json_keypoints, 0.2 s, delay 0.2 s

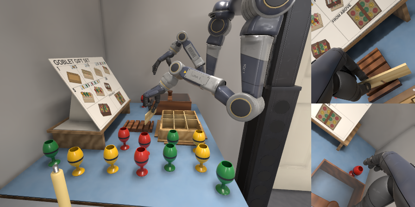R 383 -277 253, 0 0 -100, 100 0 0, 96, tips 15 -12 123, 21 106 124, 4 106 125, -13 107 122, -28 104 102. L 434 5 102, 9 0 -100, -100 4 -9, 0, tips 14 -36 124, 17 -50 125, 7 -43 72, -10 -40 64, -22 -39 58. Base. Camera 340 719 364, 9 -95 -30, -100 -9 -1
{"right": {"points": [383.8, -276.7, 373.0, 325.5, -277.1, 253.1, 441.5, -277.0, 252.8], "thumb": [14.9, -12.0, 123.1], "index": [21.1, 105.6, 124.2], "middle": [3.9, 106.3, 125.3], "ring": [-12.6, 106.7, 121.6], "little": [-28.2, 104.4, 102.2]}, "left": {"points": [423.5, 5.5, 221.1, 424.2, 5.6, 100.7, 444.1, 4.8, 102.4], "thumb": [14.3, -35.8, 124.5], "index": [16.8, -49.9, 125.1], "middle": [6.8, -43.3, 71.6], "ring": [-9.6, -39.9, 63.6], "little": [-21.6, -39.0, 57.5]}, "base": [0.0, 0.0, 0.000]}

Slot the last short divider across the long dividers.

{"right": {"points": [383.6, -276.4, 373.1, 325.2, -276.9, 253.3, 441.2, -276.8, 253.0]}, "left": {"points": [399.4, 17.7, 242.5, 399.3, 17.9, 122.1, 418.4, 12.3, 123.7], "thumb": [15.4, -44.7, 121.7], "index": [17.1, -47.0, 123.1], "middle": [6.8, -43.3, 71.5], "ring": [-9.7, -39.7, 63.7], "little": [-21.4, -39.0, 57.4]}, "base": [-0.1, 0.1, 0.000]}
